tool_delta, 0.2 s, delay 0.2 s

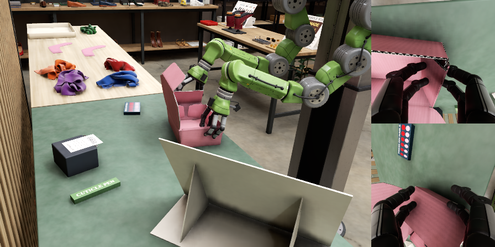R 17 539 1402, -51 83 -21, 73 55 40, 72, tips 18 -44 147, 18 44 147, -18 37 144, -18 -45 146. L 110 583 1141, -32 94 -11, 33 0 -94, 27, tips 18 22 145, 18 -21 145, -18 -16 144, -18 19 144. Base. Camera 637, 2 43 90, 100 -4 0

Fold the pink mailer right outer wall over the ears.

R465492508503497469501t500500500i500500500m500509504r500501500 L510498517500503501485t500477491i500530486m500526486r500469486 B500500501
